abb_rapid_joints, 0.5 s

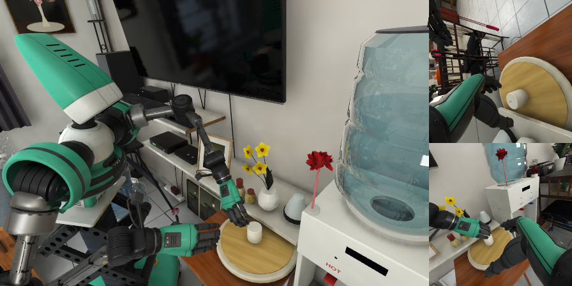R joints -7 34 22 137 65 -58 39, 455 -210 190, 23 75 -62, 97 -19 13, 96, tips 15 -12 123, 21 106 124, 4 106 125, -13 107 122, -28 104 102. L joints 109 19 -114 88 80 -34 -32, 588 -51 89, 57 14 -81, 11 96 25, 78, tips 15 0 125, 20 -93 126, 4 -94 125, -12 -94 122, -27 -95 107. Torso joints 187. Camera 569 -668 689, -8 89 -45, 100 6 -8
T_ROB_R: MoveAbsJ [-7.0,33.6,21.5,136.8,65.4,-57.9,38.8], vmax, fine, tool0;
T_ROB_R: g_MoveTo 96.0;
T_ROB_R: Set_thumb [15.0,-12.0,123.1];
T_ROB_R: Set_index [21.1,105.7,124.2];
T_ROB_R: Set_middle [4.0,106.3,125.3];
T_ROB_R: Set_ring [-12.5,106.7,121.6];
T_ROB_R: Set_little [-28.1,104.4,102.2];
T_ROB_L: MoveAbsJ [109.0,18.5,-114.2,88.3,79.8,-33.7,-32.4], vmax, fine, tool0;
T_ROB_L: g_MoveTo 78.0;
T_ROB_L: Set_thumb [15.0,-0.3,124.7];
T_ROB_L: Set_index [20.5,-93.0,125.7];
T_ROB_L: Set_middle [3.9,-93.6,125.1];
T_ROB_L: Set_ring [-12.4,-93.6,121.9];
T_ROB_L: Set_little [-27.2,-94.8,107.1];
Set_torso [187.3];

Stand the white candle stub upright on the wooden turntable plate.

T_ROB_R: MoveAbsJ [-6.9,33.7,21.7,137.0,65.3,-58.0,39.0], vmax, fine, tool0;
T_ROB_R: Set_thumb [14.9,-12.0,123.1];
T_ROB_R: Set_ring [-12.6,106.7,121.6];
T_ROB_L: MoveAbsJ [112.6,20.2,-114.2,92.5,80.9,-35.4,-30.6], vmax, fine, tool0;
T_ROB_L: Set_thumb [15.0,-0.5,124.7];
T_ROB_L: Set_middle [3.9,-93.8,125.1];
T_ROB_L: Set_ring [-12.4,-93.8,121.9];
T_ROB_L: Set_little [-27.2,-95.0,107.2];
Set_torso [186.4];
